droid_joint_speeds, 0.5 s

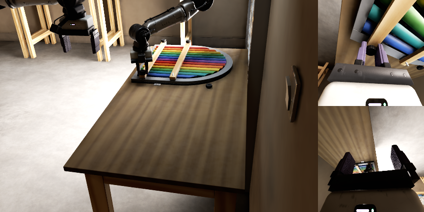R joints 65 7 -85 93 65 -92 84, 442 74 298, 0 0 -100, 0 -100 0, 94. L joints -34 27 -38 120 -3 -78 65, 82 161 57, 0 0 -100, -32 95 0, 25. Torso joints 619. Base. Camera 1387 594 669, -83 -23 -50, -24 97 -6

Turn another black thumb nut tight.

[0.00, 0.00, 0.00, 0.00, 0.00, 0.00, 0.00, 0.00, 0.47, 0.34, -0.65, 0.00, 0.13, -0.01, -1.31, 0.84, 0.001, 0.000, 0.000, 0.000]
